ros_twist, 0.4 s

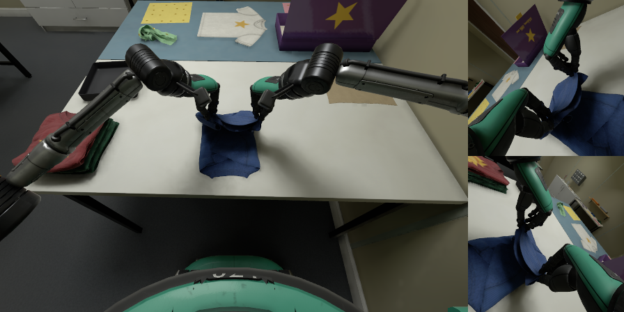R 507 -71 902, 3 1 -100, 80 59 3, 0, tips 14 41 125, 22 53 126, 3 50 126, -12 47 122, -28 49 109. L 515 66 902, 4 -3 -100, -80 60 -5, 2, tips 15 -36 126, 22 -53 126, 5 -53 126, -13 -48 122, -28 -49 109. Base. Head 0 51. Camera 121 0 1298, 54 0 -84, 0 -100 0

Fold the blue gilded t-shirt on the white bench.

right_twist: {linear: {x: -0.070, y: -0.002, z: -0.056}, angular: {x: -0.01, y: 0.03, z: 0.00}}
right_gripper: {position: 0.000}
right_thumb: {thumb_x: 0.000, thumb_y: 0.000, thumb_z: 0.000}
right_index: {index_x: 0.000, index_y: 0.000, index_z: 0.000}
right_middle: {middle_x: 0.000, middle_y: 0.000, middle_z: 0.000}
right_ring: {ring_x: 0.000, ring_y: 0.000, ring_z: 0.000}
right_little: {little_x: 0.000, little_y: 0.000, little_z: 0.000}
left_twist: {linear: {x: -0.067, y: -0.004, z: -0.056}, angular: {x: 0.00, y: 0.02, z: 0.00}}
left_gripper: {position: 0.000}
left_thumb: {thumb_x: 0.000, thumb_y: 0.000, thumb_z: 0.000}
left_index: {index_x: 0.000, index_y: 0.000, index_z: 0.000}
left_middle: {middle_x: 0.000, middle_y: 0.000, middle_z: 0.000}
left_ring: {ring_x: 0.000, ring_y: 0.000, ring_z: 0.000}
left_little: {little_x: 0.000, little_y: 0.000, little_z: 0.000}
cmd_vel: {linear: {x: 0.000, y: 0.000}, angular: {z: 0.000}}
head: {pan: 0.00, tilt: 0.00}
